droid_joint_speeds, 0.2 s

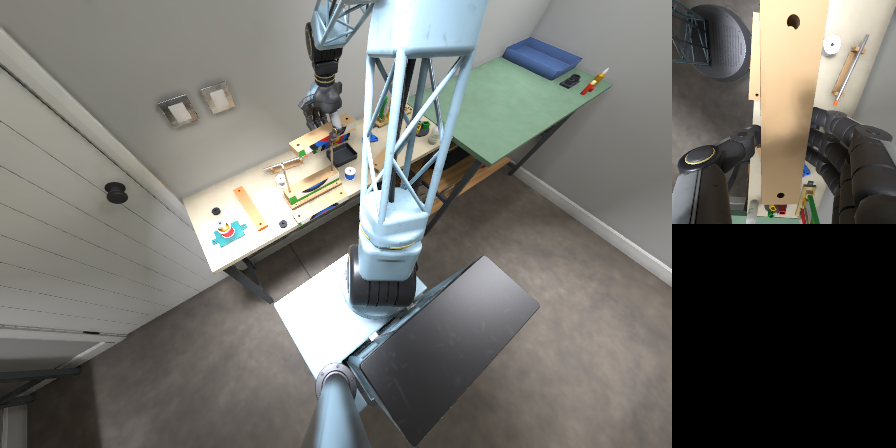R joints 37 16 16 113 -5 51 -22, 588 -220 318, 4 0 -100, 100 7 4, 53, tips 0 -38 175, 30 39 178, 0 38 178, -30 38 178. Torso joints 680. Base. Camera -6 165 864, 40 -29 -87, -59 -81 0

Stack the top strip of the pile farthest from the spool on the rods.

[-0.19, 0.02, 0.17, 0.08, -0.07, -0.09, 0.63, 0.75, 0.000, 0.000, 0.000, 0.000, 0.000, 0.000, 0.000, 0.000, 0.000, 0.000, 0.000, 0.000, 0.003, 0.000, 0.000, 0.00]
